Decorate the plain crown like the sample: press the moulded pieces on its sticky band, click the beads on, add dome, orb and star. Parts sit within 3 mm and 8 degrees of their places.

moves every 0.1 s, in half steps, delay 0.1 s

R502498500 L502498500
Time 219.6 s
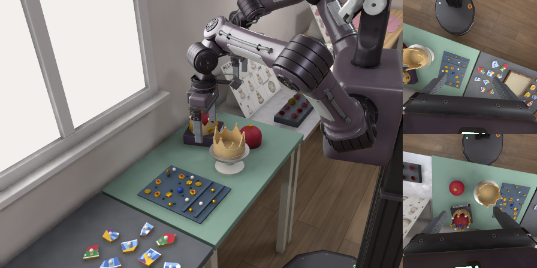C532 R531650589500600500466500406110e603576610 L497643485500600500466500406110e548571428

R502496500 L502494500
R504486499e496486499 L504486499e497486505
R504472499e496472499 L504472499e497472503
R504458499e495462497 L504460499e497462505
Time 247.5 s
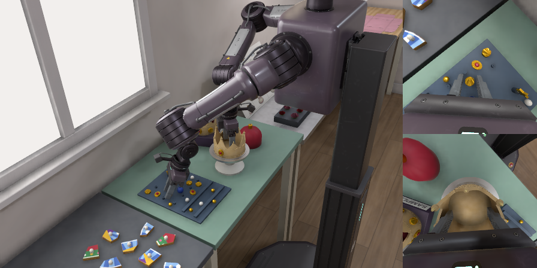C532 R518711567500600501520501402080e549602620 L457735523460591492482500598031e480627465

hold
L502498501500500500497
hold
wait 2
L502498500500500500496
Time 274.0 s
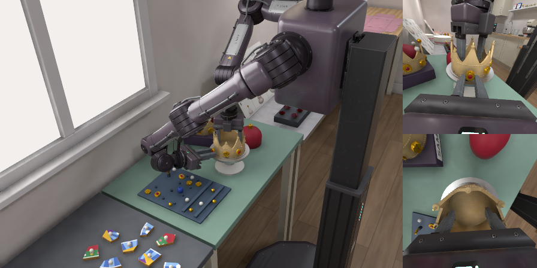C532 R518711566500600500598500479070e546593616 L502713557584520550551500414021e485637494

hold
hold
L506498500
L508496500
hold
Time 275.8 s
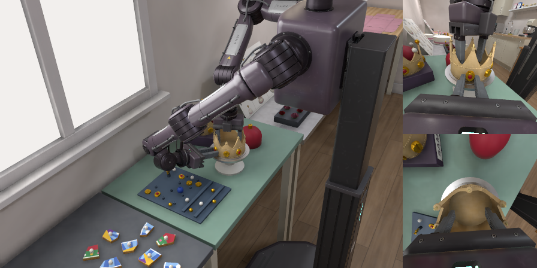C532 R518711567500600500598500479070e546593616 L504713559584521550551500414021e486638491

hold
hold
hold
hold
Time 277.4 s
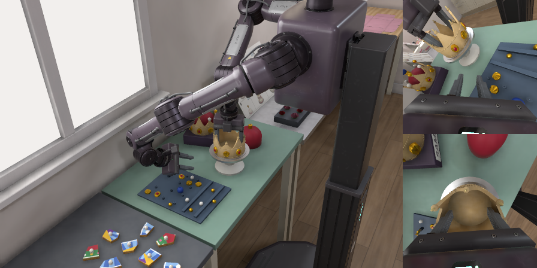C532 R518711566499600500597501476080e546594616 L478719547567560544486568428031e477624478

L451512477530546561500
L449512478527550559500e487460497
L449512478525552558500e486460501
L449512478520554557500
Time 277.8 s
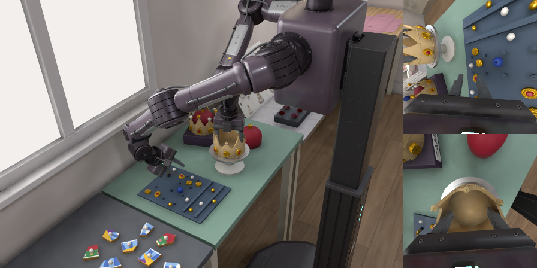C532 R518711566499600500597501476080e546594616 L465723541548580536428559463031e474615475

L449512478516558556500
L447512478514562554500
L444512475511564551500
L442512473506562548500e497490511
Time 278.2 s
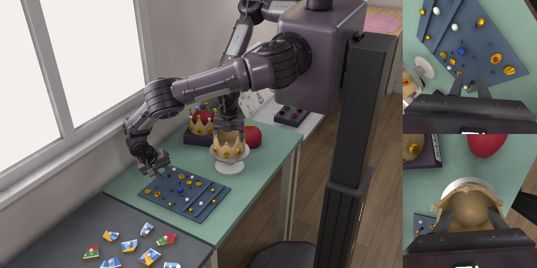C532 R518711566499600500597501476080e546594616 L452726536527593526404526509031e472609476

L438514474503560545500e501502510
L442516475500556539500e503508512
L458518482499542529500e501516514
L474520486498524517500e504516516
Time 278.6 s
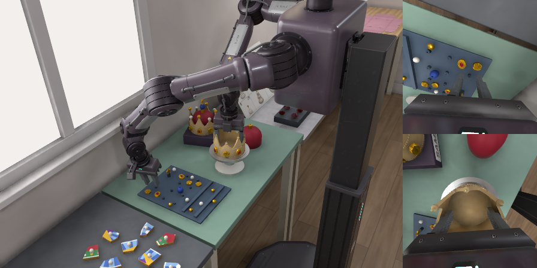C532 R518711566499600500597501476080e546594616 L441730531512597520409503542031e472610477

L488514493498512509500e502514516
hold
hold
hold
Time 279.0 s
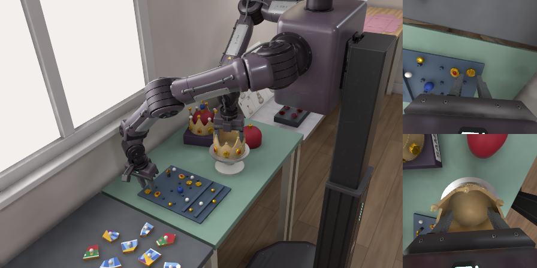C532 R518711566499600500597501476080e546594616 L439732531510598518412500547031e472611478

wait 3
L502498500
hold
hold
L502508500
L502518500500498500500
L504516499
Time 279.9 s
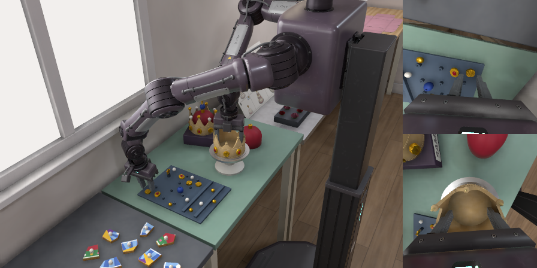C532 R518711566499600500597501476080e546594616 L439733530510598518412500547031e473613479

L502508500
L502504501
hold
hold
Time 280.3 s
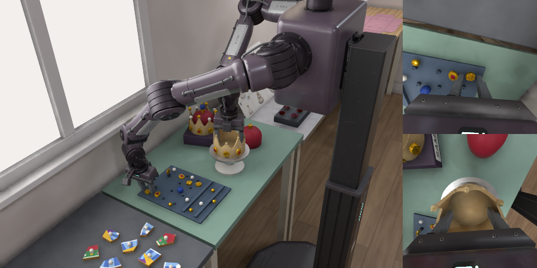C532 R518711566499600500597501476080e546594616 L439736531510598518411500546031e473614480

L504496499500500500497
hold
hold
hold
L502498500500500502497
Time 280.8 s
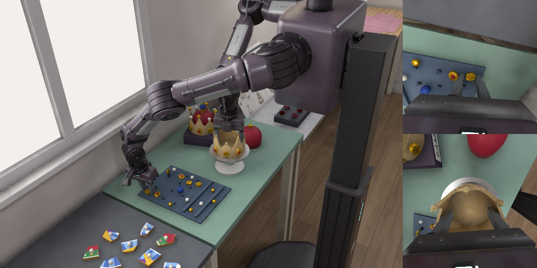C532 R518711566499600500597501476080e546594616 L439736530510598518411500546025e473614480

hold
L504498501500500500497
L504498501
L502498501500500500497
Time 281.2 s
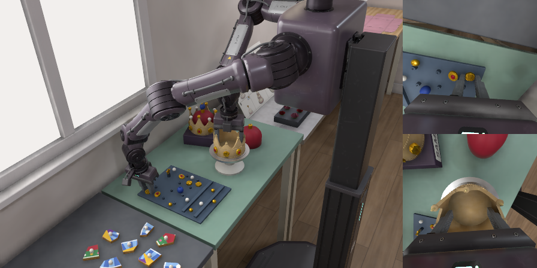C532 R518711566499600500597501476080e546594616 L439736530509598519411500546023e473614480

L502498500
hold
hold
R502498500500480500500e500502502 L515480500504508501500
R502498500500460500500e503510505 L528464503509518502500
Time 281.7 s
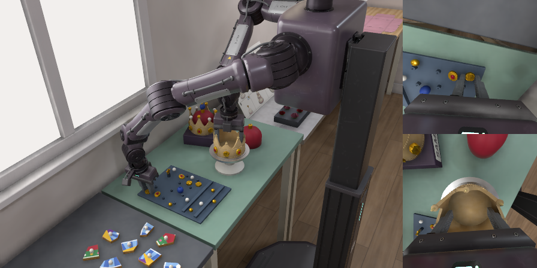C532 R518711566499600500598501482080e546594616 L440734531510598520412499548022e473613478

R504498501500450500500 L547464507518534506500
R504498501500444500500 L565472511528552512500e507488436
R502498501500438500500e497500497 L571478513533562516500
R502498500500432500500e501504504 L571482513536566520500
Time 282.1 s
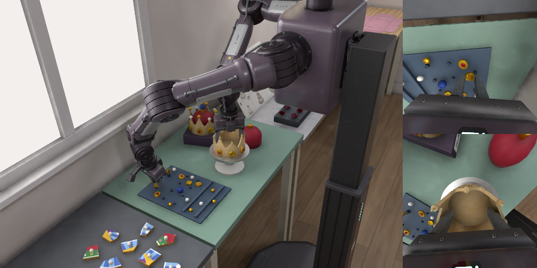C532 R518712566500600500595500530080e546594616 L454728533512592536441478577022e474608465

R502498501500430500500e501508506 L568482516539566523500e517504446
R502498501500430500500 L566482514540564527500e518508450
R502498501500432500500e500498498 L563484511541562531500e519508454
R502498500500432500500e500502500 L561484512542560535500e519514462
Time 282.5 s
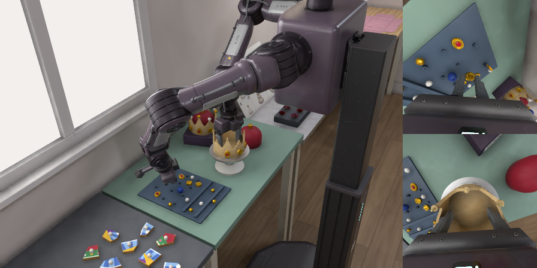C532 R518712566500600500571500570080e546594616 L466725536515583554484448584022e478609453

R502498500500436500500 L560484510541558539500
R502498500500440500500e500504502 L559484512542556543500e518516473
R502498501500446500500 L559486512542552545500
R502498501500456500490 L559484512543550549500
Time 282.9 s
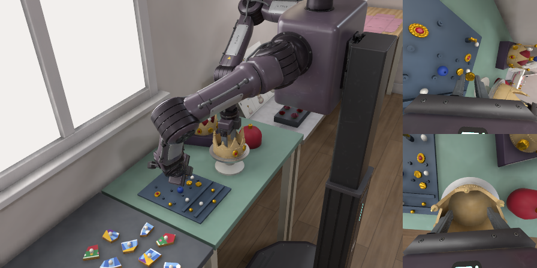C532 R518712566500600500528500596080e546594616 L481721539518566573542428555022e482612446

R502498500500474500500 L561482512544546553500e515524486
L560484510544542553500
L562484509543540555500
L565484512544536559500
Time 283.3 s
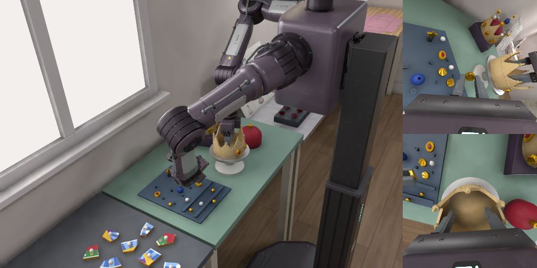C532 R518711566500600500521500598070e545593615 L492718541519550585577439518022e485616444

L569484513544532561500e515540502
L569482513544528561500
L569482513541522556500
L566484516535516551500
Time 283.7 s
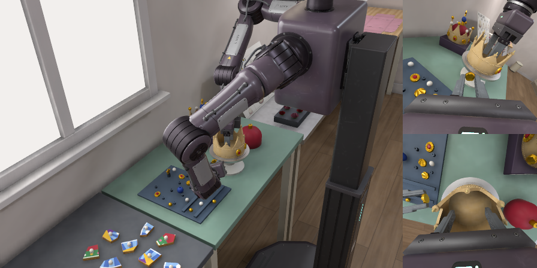C532 R518711566500600500521500598070e545593615 L509714544521527594597484483022e487625445

L551488522525510535500
L533494525513506519500
L517496516506502509500
L506498507
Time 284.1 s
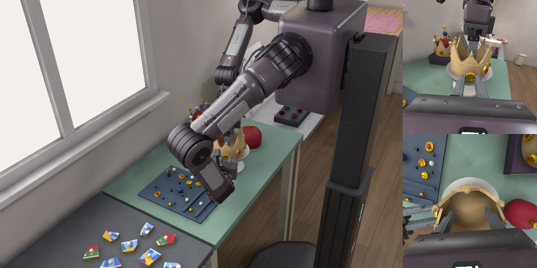C532 R518711566501600500521500598070e545593615 L514713548521521596598500479022e488630449

hold
hold
L500498502
L498498507499502502500
L499498511
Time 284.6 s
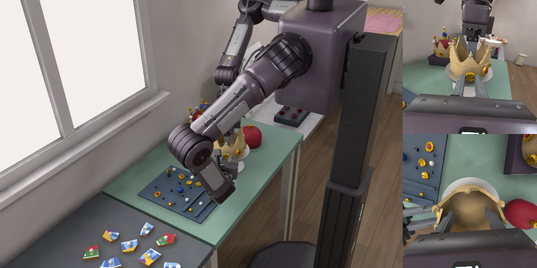C532 R518711566500600500521500598070e545593615 L514713548521521596598500479022e488630449

L503500512
L505498511
L504498509
L504498507
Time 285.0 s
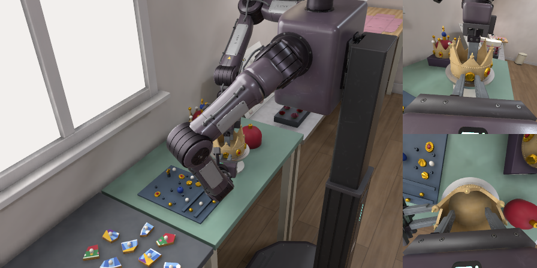C532 R518711566500600500521500598070e545593615 L514713551521521595598500478022e488630450

L503500505
L503500505
hold
hold
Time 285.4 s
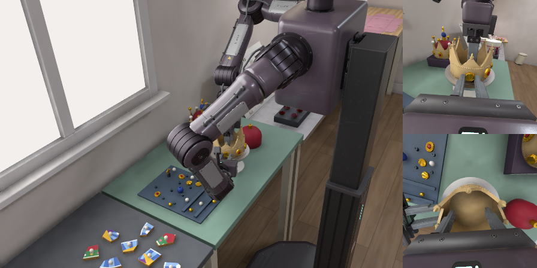C532 R518711566500600500521500598070e545593615 L514713551521521595598500478022e488631451

hold
L503498503500500500507
hold
hold
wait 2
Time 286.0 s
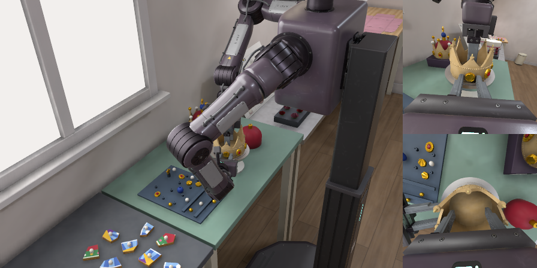C532 R518711566500600500521500598070e545593615 L514713552521521595598500478029e488631451

hold
hold
L500500498
L487500481494500501500
L467500461484500504500
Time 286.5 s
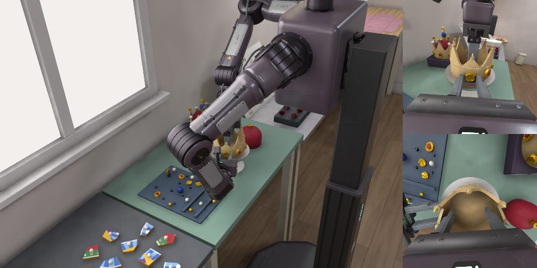C532 R518711566500600500521500598070e545593615 L513713550521523595598500478029e488629449

L435504456467500508500e489430457
L410506461452502512500
L396508464440502515500
L395514467434502517500
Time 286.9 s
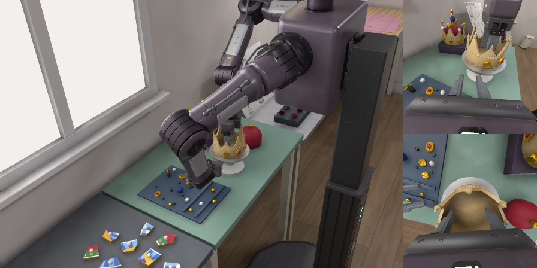C532 R518711566501600500521500598070e545593615 L494715541518554582597501477029e485613441

L395520467430502518500
L394526465428502518500
L394532463428502518500
L392534463430502518500
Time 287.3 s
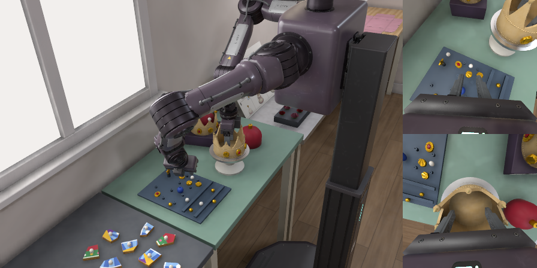C532 R518711566501600500521500598070e545593615 L471720532510590543597501475029e478605450

L396538464436502516500
L408538470446502514500e469508630
L435538479461500510500
L460534489477500506500
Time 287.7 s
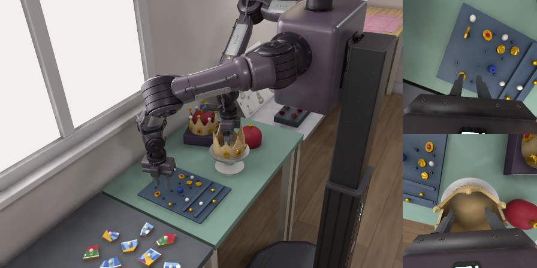C532 R518712567500600500521500598070e545593615 L449730525501600502597500474029e472606474

L486524495
hold
hold
L504498501
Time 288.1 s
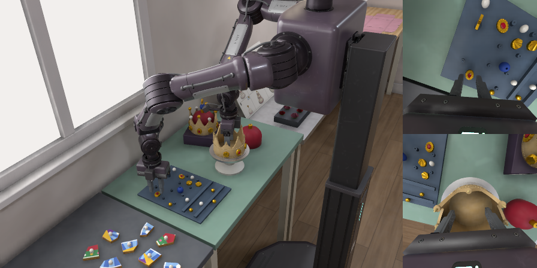C532 R518711566500600500521500598070e545593615 L448732525500600500597500474029e472608478

hold
hold
hold
L502498501
hold
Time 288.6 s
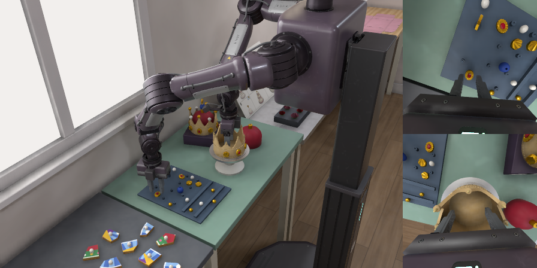C532 R518711566501600500521500598070e545593615 L448732525500600500597500474029e472608478

hold
L502510501
L501520504499502502500
L501518504
L502510501
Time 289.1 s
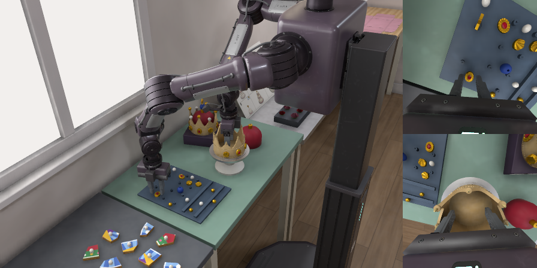C532 R518711566501600500521500598070e545593615 L448735526500600500596500473029e472610481

L502504500
hold
hold
L502498500500500500497
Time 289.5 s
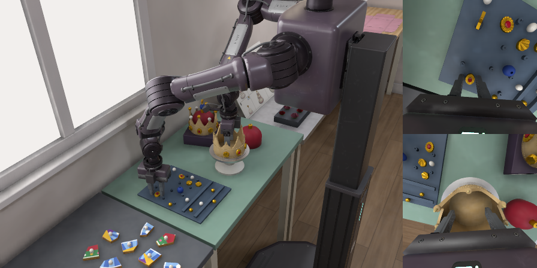C532 R518711566500600500521500598070e545593615 L448736526500600500596500473029e472611481

L502498500500500500496
hold
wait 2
L504496499500500500497
hold
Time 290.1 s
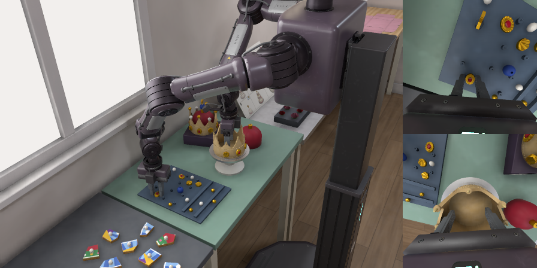C532 R518711566500600500521500598070e545593615 L448736526500600500596500473022e472611481

L502498501500500500497
hold
hold
hold
